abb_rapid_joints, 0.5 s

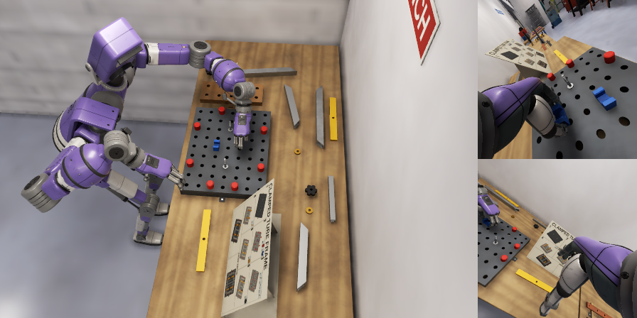R joints 92 108 -27 125 -76 82 -155, 346 -382 367, 0 0 -100, 100 0 0, 96, tips 15 -12 123, 21 106 124, 4 106 125, -13 107 122. L joints 102 26 -78 76 101 -64 -46, 551 -3 98, 0 0 -100, -1 100 0, 37, tips 16 -20 124, 24 -71 125, 6 -72 125, -10 -42 56. Torso joints 405. Base. Camera 683 -1081 1529, -7 56 -82, 100 9 -2
T_ROB_R: MoveAbsJ [92.1,108.4,-27.1,124.7,-75.8,81.7,-154.8], vmax, fine, tool0;
T_ROB_R: g_MoveTo 96.0;
T_ROB_R: Set_thumb [14.9,-12.0,123.1];
T_ROB_R: Set_index [21.1,105.7,124.2];
T_ROB_R: Set_middle [4.0,106.3,125.3];
T_ROB_R: Set_ring [-12.5,106.7,121.6];
T_ROB_L: MoveAbsJ [102.5,25.6,-77.9,76.3,100.8,-63.9,-46.1], vmax, fine, tool0;
T_ROB_L: g_MoveTo 36.9;
T_ROB_L: Set_thumb [15.5,-19.6,124.1];
T_ROB_L: Set_index [23.6,-71.5,125.4];
T_ROB_L: Set_middle [6.0,-71.5,125.3];
T_ROB_L: Set_ring [-9.8,-42.4,56.0];
Set_torso [404.7];
Set_base [0.0,0.0,0.0];

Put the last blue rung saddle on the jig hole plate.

T_ROB_R: MoveAbsJ [92.2,108.5,-27.3,124.8,-75.8,81.5,-154.9], vmax, fine, tool0;
T_ROB_L: MoveAbsJ [101.1,25.2,-78.0,75.7,100.5,-63.2,-47.4], vmax, fine, tool0;
T_ROB_L: g_MoveTo 22.3;
T_ROB_L: Set_thumb [16.4,-36.6,120.4];
T_ROB_L: Set_index [22.7,-62.7,123.6];
T_ROB_L: Set_middle [6.3,-62.3,122.4];
T_ROB_L: Set_ring [-9.8,-41.5,56.3];
Set_base [0.0,-0.1,0.0];
